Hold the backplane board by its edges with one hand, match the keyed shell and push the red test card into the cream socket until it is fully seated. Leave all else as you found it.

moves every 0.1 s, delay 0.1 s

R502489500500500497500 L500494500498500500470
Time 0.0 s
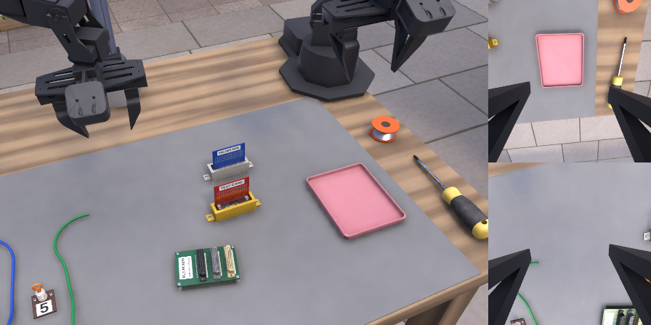C543 R450617392498600500596501529066 L549589393500600501596500529066

R502489500500486497500 L500494500498486500500
R502488500500464497500 L500494500498464500500
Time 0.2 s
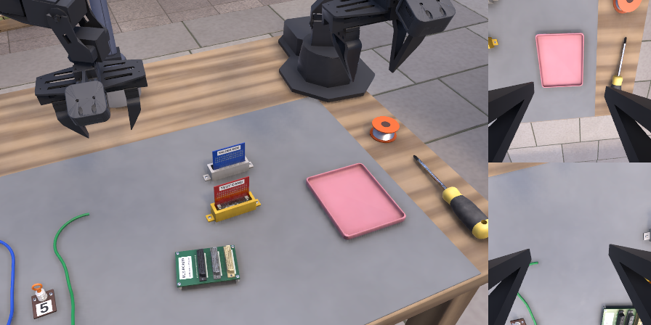C543 R450617392498600500595501530066 L549589393500600501596500530055

R502489500500443497500 L500494500498443500500
R502489499500432497500 L500494500498432500500
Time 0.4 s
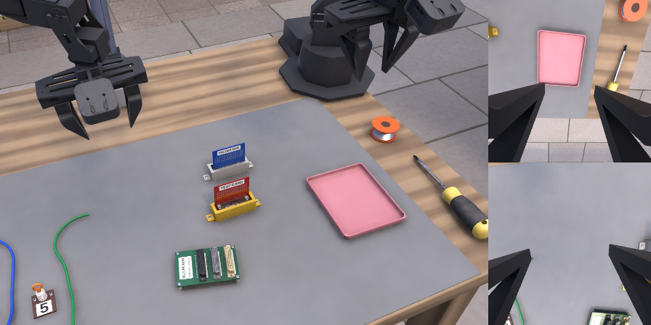C543 R450617392499600500582501557066 L549589393500600501582500557036

R505486493498441493500 L493499498497440498500
R511482483496460486500 L481507495497457494500
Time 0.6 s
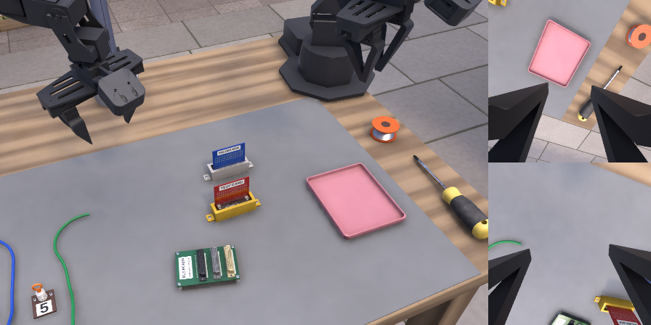C543 R450617392499600500555500584066 L549589393500600501555499584036

R517482472495477479500 L468514491497473490500
R522481464495485473500 L458520488498481487500
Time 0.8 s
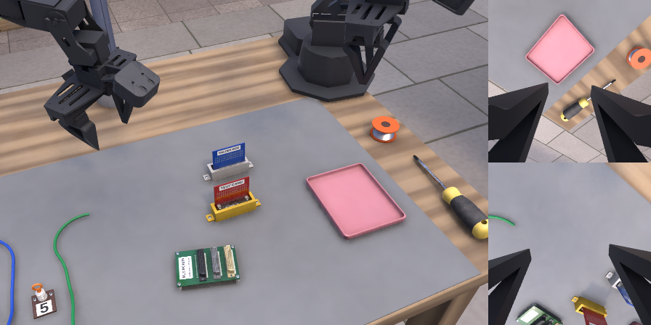C543 R452618390503600500543499590066 L546589392503600500541499591036

R525481461494488471500 L454522488498483486500
R525484460495489471500 L452522488498483485500
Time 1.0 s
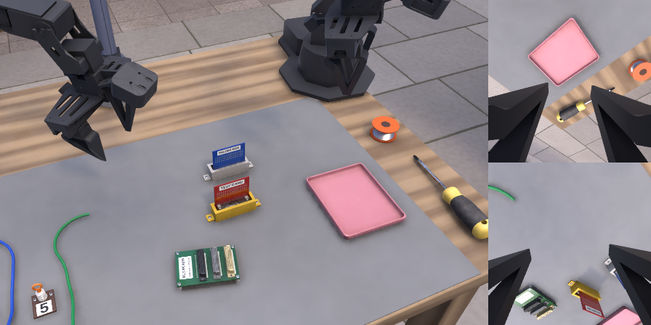C543 R455619385515599499534496594066 L540593391510599501530496595036

R524492460495490474500 L450520488498484485500
R523504460496490476500 L449520488498484485500
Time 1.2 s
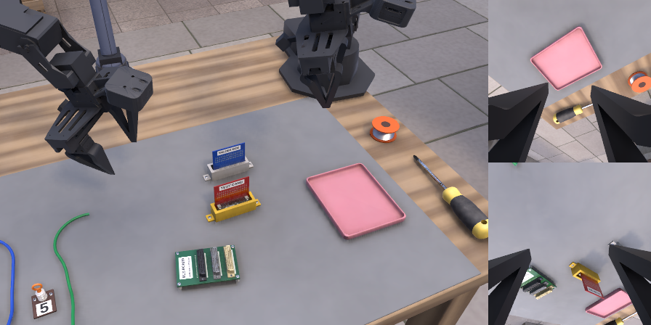C543 R459620379528596498527494596066 L533597389518598502520495598036

R523509460497490477500 L449521488498484485500
R524511461497490477500 L449521487498483485500
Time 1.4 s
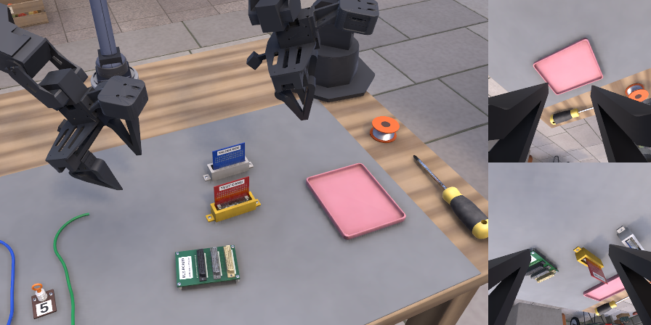C543 R463621372542591499518493598066 L523602387528596504508493599036

R525511460497490477500 L449521487498483485500
R526505459497491476500 L451521487499483485500
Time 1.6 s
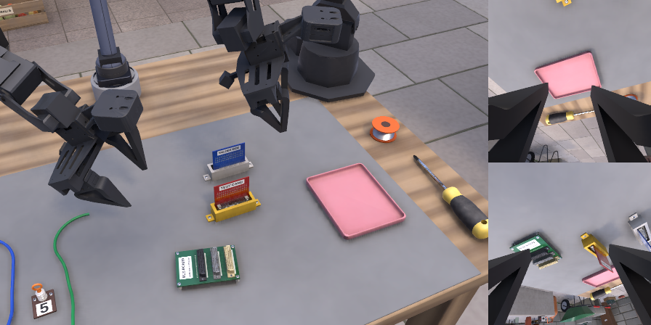C543 R466624368550587500512493599066 L518605386533594506500494600036

R526502459497491476500 L451521488499483485500
R524502459497491476500 L452521488499482485500
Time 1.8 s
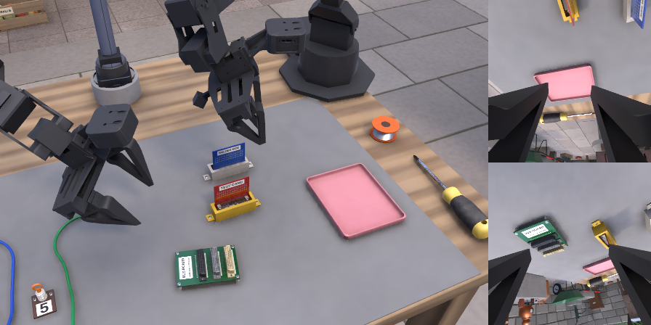C543 R470625362560580502505493600066 L510609384540591510490494599036

R524504461497491477500 L455523489498482486500
R523507464497490477500 L461525489498482487500
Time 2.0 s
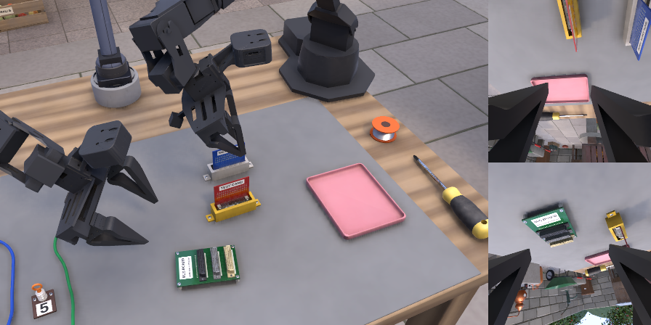C543 R474628355570571506496496600066 L501614382548587515477496597036

R518511472497491481500 L472525490498484489500
R511514483498493486500 L486522492498487493500
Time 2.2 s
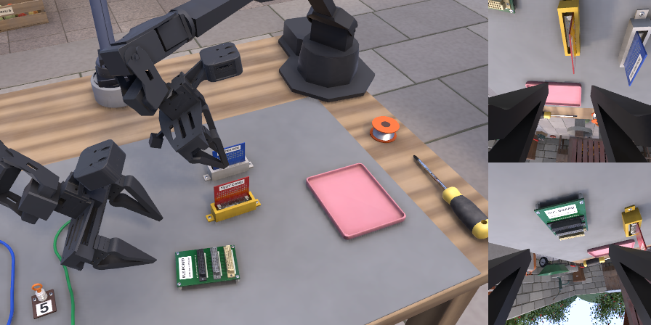C543 R477630352575565509490498600066 L497618380551584518469498595036

R506510492499495491500 L496514494498491496500
R504503497 L500505496
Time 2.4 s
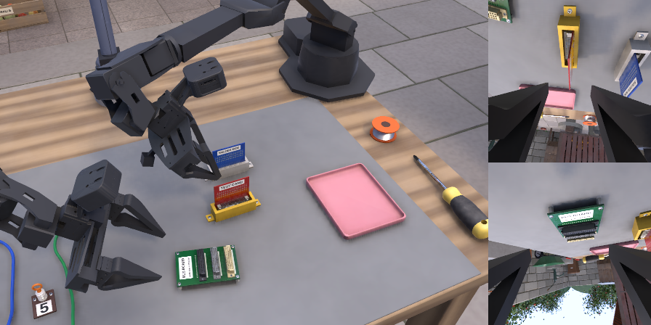C543 R478634349579561511486500599066 L495622379553582522463499593036

R503497498 L501499497498497500500
R502493498
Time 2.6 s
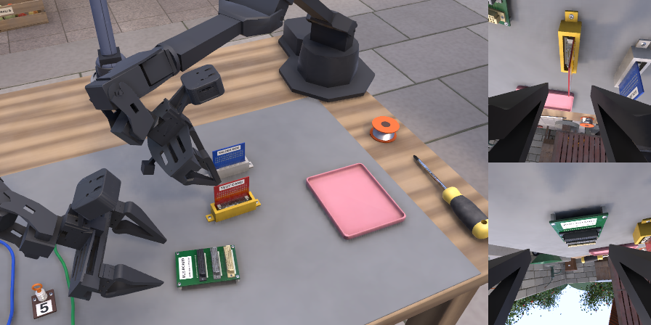C543 R478636350580559512484500599066 L495624379554581523461500592036

hold
hold
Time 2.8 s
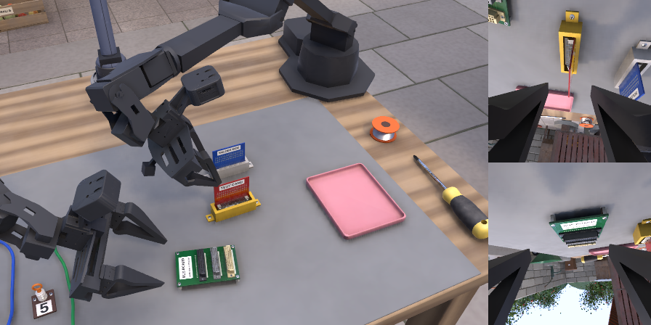C543 R478636350580559513484500599066 L495624379554581523460500592036

R506494501498498499500 L504478499496499505484
R511497504497496499500 L507464500495498509500
R515501507496494500500 L508459500494498510500
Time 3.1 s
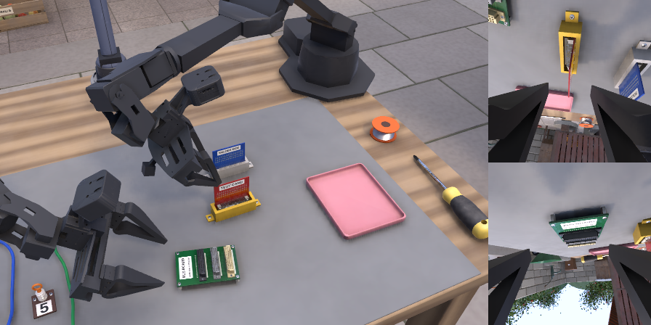C543 R478636350580559513484500599066 L495625379553581523460500592031

R517503509495493500500 L506462499494498508500
R516505508496493500500 L508491501499498504500
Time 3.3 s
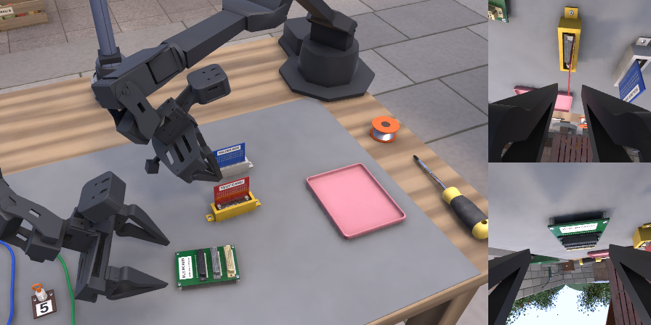C543 R479638350579560514482501598066 L496622379550583524459498591020

R516507507496494500500 L511519503505498501500
R514505504 L513529505506498500500
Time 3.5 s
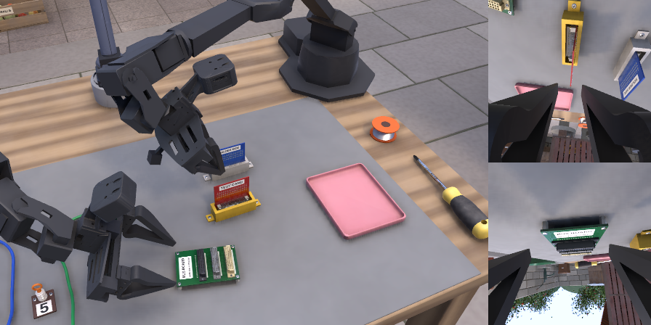C543 R481640352578561515478503598066 L497621380549584524459498591020

R513503502498498498500 L512529504505498500500
R510498501 L508522503
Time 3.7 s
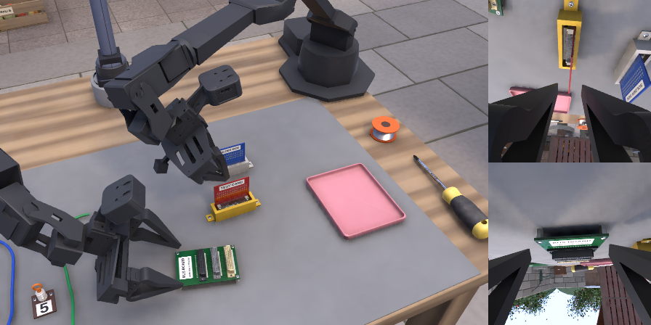C543 R483644353577562517475504597066 L499627381548583528458494590020

R508494500
hold
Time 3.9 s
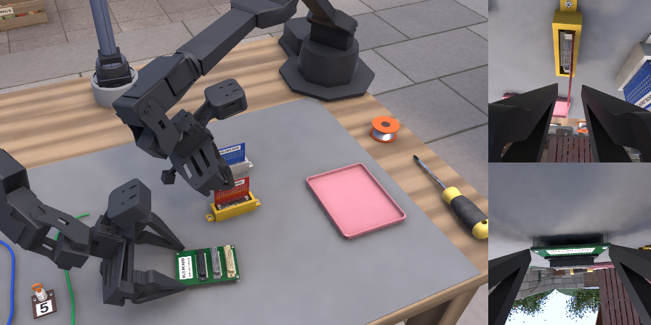C543 R484645353576562517475504597066 L501631381548582530457492590020

hold
L501498499
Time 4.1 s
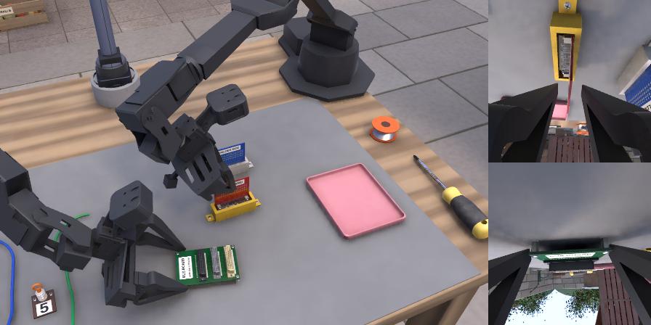C543 R484646353576562517475504597066 L501631381548582530457492590020

R506488499498501497484 L501498499499500500480
hold
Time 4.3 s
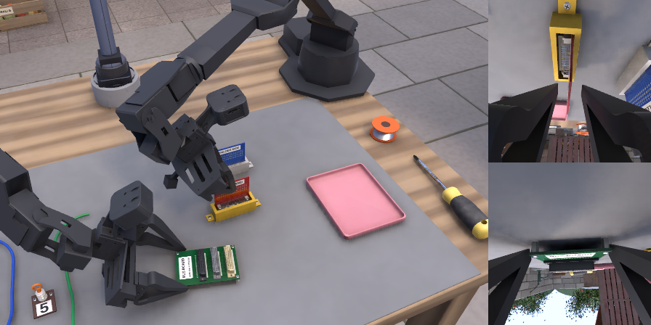C543 R484646353576562517475504597066 L501631381548582531457492590020

hold
R505489500499500498500
